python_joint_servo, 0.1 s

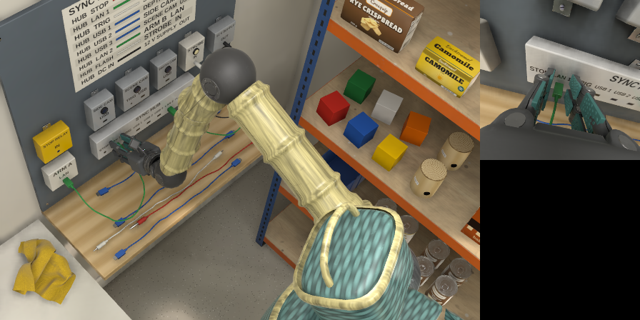R joints 120 2 3 109 5 55 -5, 874 -224 173, 90 -6 -42, -6 -100 0, 29. Torso joints 783. Base. Camera 41 466 1696, 30 -48 -82, -76 -65 11
arm.servo_j([2.086, 0.039, 0.051, 1.901, 0.093, 0.954, -0.085])
arm.gripper.move(0.029)
torso.move(0.783)
base.move(0.000, 0.000, 0.000)

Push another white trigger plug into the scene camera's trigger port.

arm.servo_j([2.083, 0.039, 0.052, 1.902, 0.093, 0.964, -0.083])
base.move(0.000, 0.000, -0.001)
